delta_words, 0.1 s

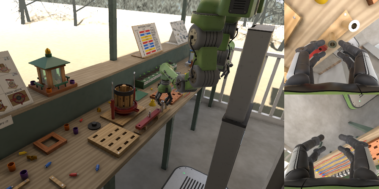R 674 576 1554, 0 100 0, -93 0 -37, 36, tips 19 -26 146, 18 26 146, -18 25 146, -18 -25 146. L 183 691 1275, 0 100 0, 98 0 21, 34, tips 18 25 147, 18 -25 147, -18 -25 146, -18 24 146. Base. Camera 785, 2 44 90, 100 -5 0

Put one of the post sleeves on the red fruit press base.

R right 0 open 1t500500500i500499500m500500500r500500500 L down 6 tipaway 0 open 1t500500500i500500500m500500500r500500500 B500500500
